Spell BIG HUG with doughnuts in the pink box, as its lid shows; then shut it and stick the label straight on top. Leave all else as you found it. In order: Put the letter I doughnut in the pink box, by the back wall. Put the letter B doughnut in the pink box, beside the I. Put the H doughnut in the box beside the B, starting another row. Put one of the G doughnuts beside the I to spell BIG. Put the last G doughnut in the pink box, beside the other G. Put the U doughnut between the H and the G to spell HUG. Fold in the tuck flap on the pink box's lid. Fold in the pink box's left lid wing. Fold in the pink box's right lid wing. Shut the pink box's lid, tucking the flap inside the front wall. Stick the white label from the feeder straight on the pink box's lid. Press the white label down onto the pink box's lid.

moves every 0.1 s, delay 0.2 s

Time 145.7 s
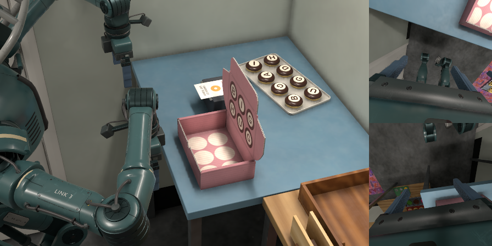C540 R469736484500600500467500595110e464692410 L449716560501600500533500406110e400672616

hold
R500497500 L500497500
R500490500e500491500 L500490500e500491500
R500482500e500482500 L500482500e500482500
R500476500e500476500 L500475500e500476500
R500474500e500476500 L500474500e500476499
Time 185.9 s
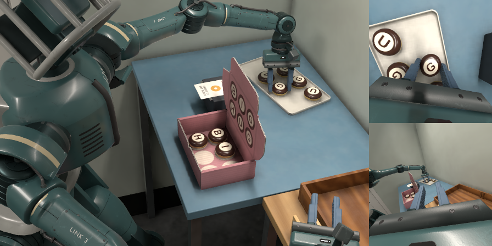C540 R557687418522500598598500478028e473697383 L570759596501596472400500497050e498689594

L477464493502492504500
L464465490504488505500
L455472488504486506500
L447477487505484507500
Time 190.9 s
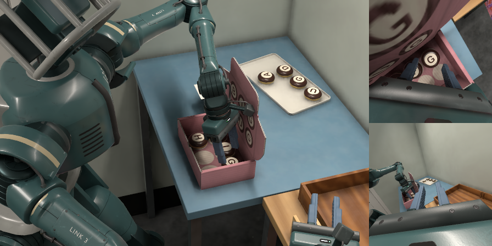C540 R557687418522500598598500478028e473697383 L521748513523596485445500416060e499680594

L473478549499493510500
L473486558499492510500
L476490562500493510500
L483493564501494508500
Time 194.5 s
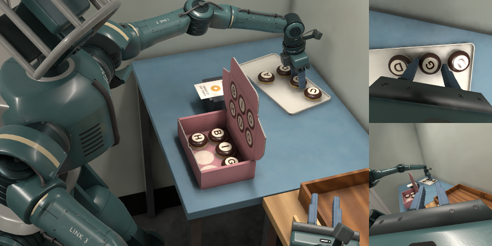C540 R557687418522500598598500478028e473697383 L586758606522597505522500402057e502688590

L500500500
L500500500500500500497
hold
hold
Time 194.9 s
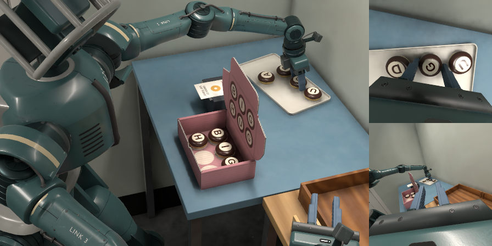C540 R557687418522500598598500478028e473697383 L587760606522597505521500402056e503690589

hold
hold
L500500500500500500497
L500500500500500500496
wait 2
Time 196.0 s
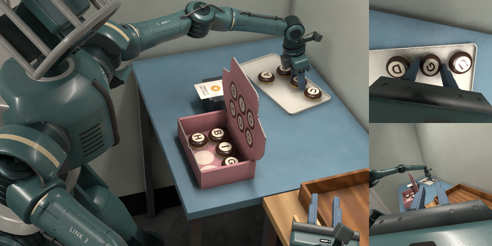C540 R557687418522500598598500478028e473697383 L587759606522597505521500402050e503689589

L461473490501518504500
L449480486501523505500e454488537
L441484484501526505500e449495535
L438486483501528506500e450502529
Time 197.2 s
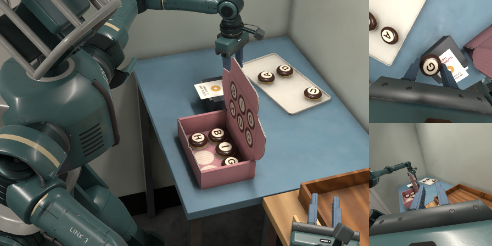C540 R557687418522500598598500478028e473697383 L528735588508599494434501425050e453687618

L454496454495530503500
L463500448495530502500e499502501
L475504441495530501500e521495499
L488507437495530501500e541487498
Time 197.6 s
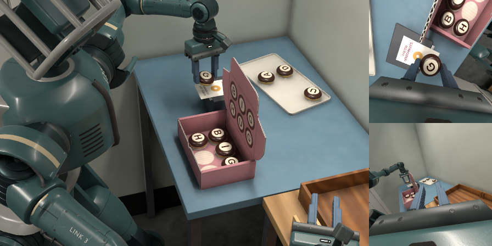C540 R557687418522500598598500478028e473697383 L506732572502599488410497457050e443691619

L501509437496528501500
L510511436496527500500
L515513437496526499500
L518513438496525498500
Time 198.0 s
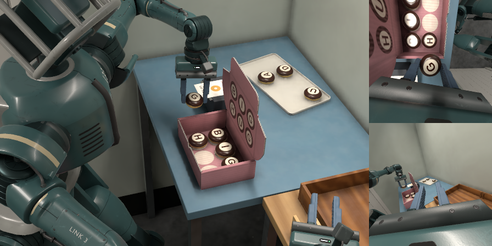C540 R557687418522500598598500478028e473697383 L500735548495598483400495497050e458687617

L518512441496523498500
L516510447496520498500
L512507459497516498500
L509505471498511498500
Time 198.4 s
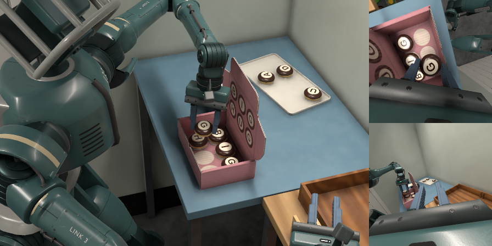C540 R557687418522500598598500478028e473697383 L506739523491598481405497532050e487677604

L505503484498506499500
L502501494
hold
L500500500500500500500
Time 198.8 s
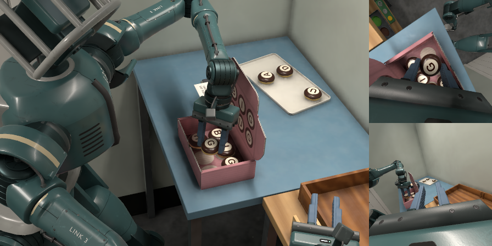C540 R557687417522500598598500478028e473697383 L509742511489597481412500548050e498676593

hold
L502506500
L503513501
L503522500e504505496
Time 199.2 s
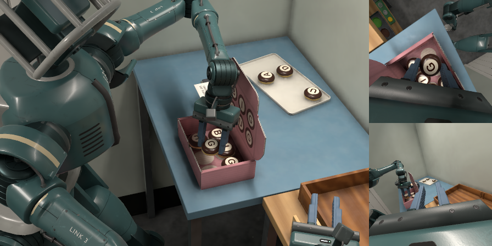C540 R557687418522500598598500478028e473697383 L509742510489597480413500549050e499676593

L501528498e506505494
L499529496e507510492
L497528495e507512492
L498521496e506509492
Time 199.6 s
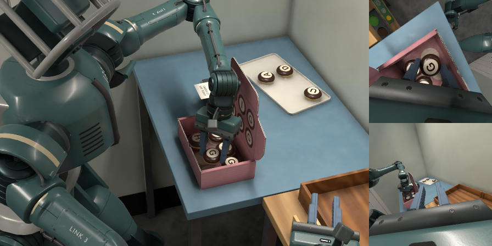C540 R557687418522500598598500478028e473697383 L510751510489597480413500549050e500678592

L499515497
L499509499
hold
hold
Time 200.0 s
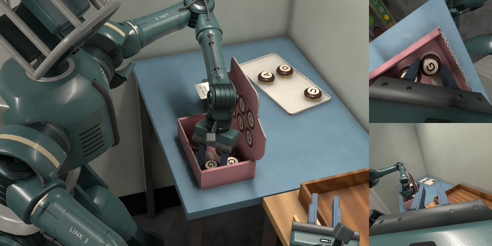C540 R557687418522500598598500478028e473697383 L509760508489597480413500549050e503682589

L500500500501500500509
hold
hold
L500500500
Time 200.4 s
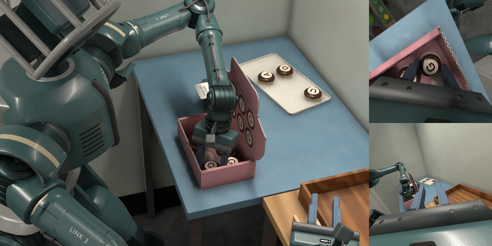C540 R557687418522500598598500478028e473697383 L509760508489597481413500548059e503682589

L500499500
L501492501
L502483503
L502471505
L501462508499500500500
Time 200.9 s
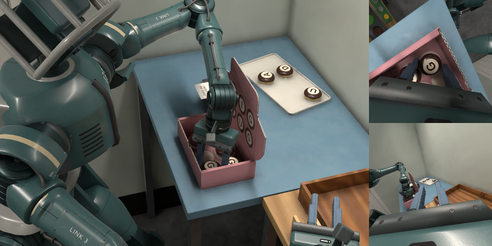C540 R557687418522500598598500478028e473697383 L509758509489598481413500549059e503682589

L495461517499499500500
L487465528500498500500
L481476543500497500500
L478487555499496500500
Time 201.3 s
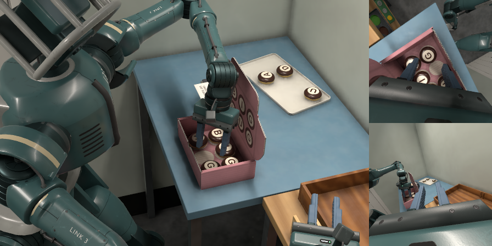C540 R557687417522500598598500478028e473697383 L508743514490597480412500548059e497678595

L478494562499495500500
L480495562500496499500
L485495563501498498500
L491495565501499498500e428525511
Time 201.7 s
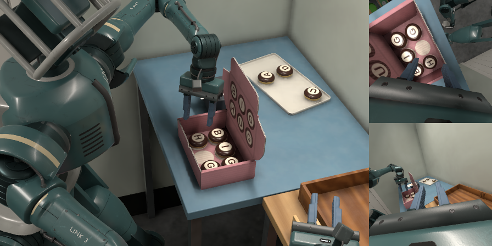C540 R557687418522500598598500478028e473697383 L500737537492597478409502542059e473682613

L500495566502501498500e443523504
L510494564503504497500e463515500
L524494559504508496500e487504500
L537495552506512494500e510496500
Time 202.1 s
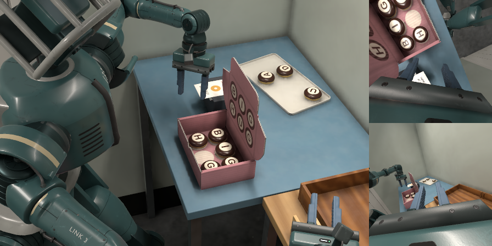C540 R557687418522500598598500478028e473697383 L498735563496598479409505542059e443692619

L550499541508515493500e527490501
L560504529509517492500e541485499
L565509516510517492500e550482496
L567513508510517493500
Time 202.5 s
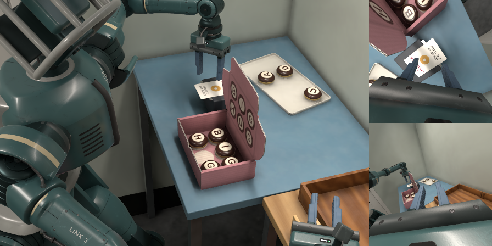C540 R557687418522500598598500478028e473697383 L515733582502599487419509558059e444691619

L568515504510517493500
L569516503510516492500
L568516503509515492500
L567516504508514492500e549489475
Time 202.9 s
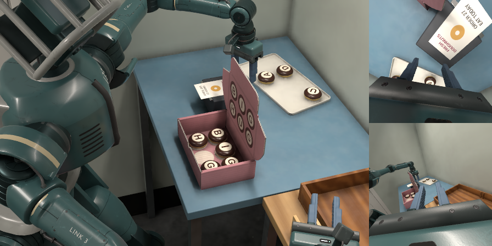C540 R557687418522500598598500478028e473697383 L542738585509600499436507576059e465684615

L568516505508514492500
L567514507508513492500
L563515507507512492500
L557514506506511492500
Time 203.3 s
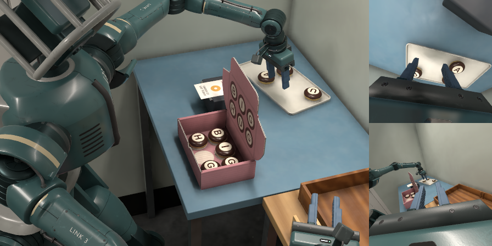C540 R557687418522500598598500478028e473697383 L569744586520598506453504588059e485680606

L545511505505509494500
L530508503504506496500
L517504502503503497500
hold
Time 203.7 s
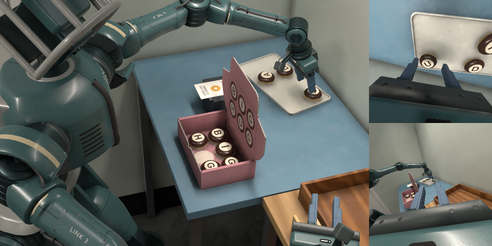C540 R557687418522500598598500478028e473697383 L590749589529595510465501594059e500683592

hold
L500501499
hold
L501506501
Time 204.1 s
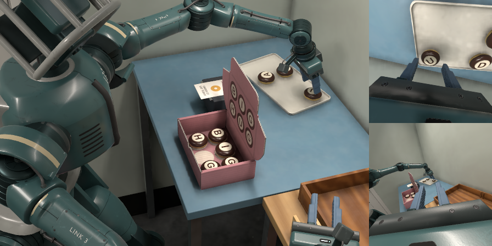C540 R557687418522500598598500478028e473697383 L593750589531595511467500594059e503684589

L503512502500500501497
L504516502
L505516502499500500496
L505515502
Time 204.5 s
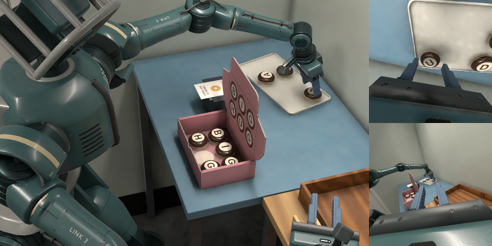C540 R557687418522500598598500478028e473697383 L594753589530595511467500594056e503685588

L504513502500500500500e506506491
L502508501e504501494
hold
hold
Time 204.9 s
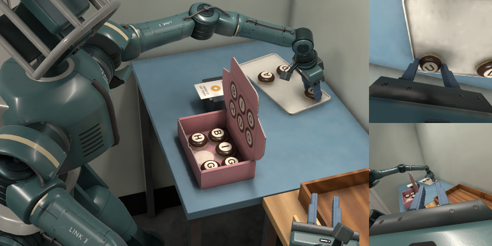C540 R557687418522500598598500478028e473697383 L595759590530595510467500594055e506689585

L500501500500500500497
L500501500500500500496
L500500500500500500509
L500500500500500500497
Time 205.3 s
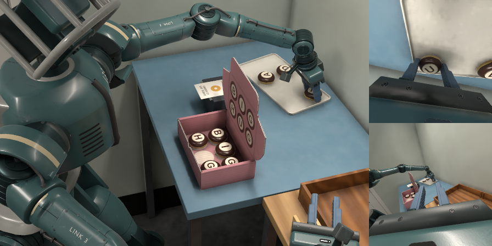C540 R557687418522500598598500478028e473697383 L595759590530595510467500594053e506689584

hold
hold
hold
hold
hold
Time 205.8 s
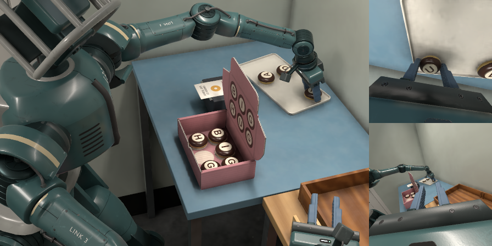C540 R557687418522500598598500478028e473697383 L595759590530595510467500594051e506689584

hold
L500491500
L498481500500499500500
L487472500498492500500
L472470501495483499500
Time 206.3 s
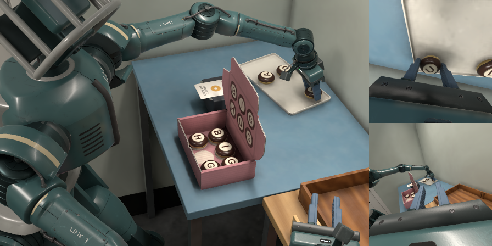C540 R557687418522500598598500478028e473697383 L595757590530595510467500594050e506688584

L453475501492474499500
L439482501490467500500
L433487500490464501500
L433488500490464502500
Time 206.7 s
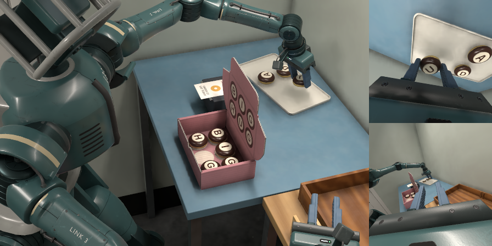C540 R557687418522500598598500478028e473697383 L581746590528595511442508581050e496681597

L432487498491465503500
L432486496491466504500
L432484491491467504500
L434484488492467504500
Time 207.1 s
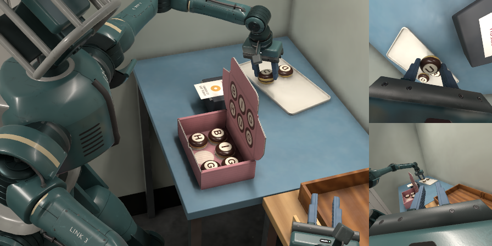C540 R557687418522500598598500478028e473697383 L553740590521597510410515542050e475682611

L435485482493467505500e461514508
L436486476493467505500e466516505
L440487469494468506500e475513503
L445490462495468506500e486505501
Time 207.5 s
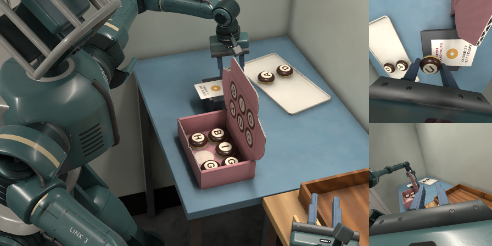C540 R557687418522500598598500478028e473697383 L526734585512599507401513495050e456687618

L454495452498468507500e506498500
L465499444499469507500
L480505439501473508500
L491511435503476508500
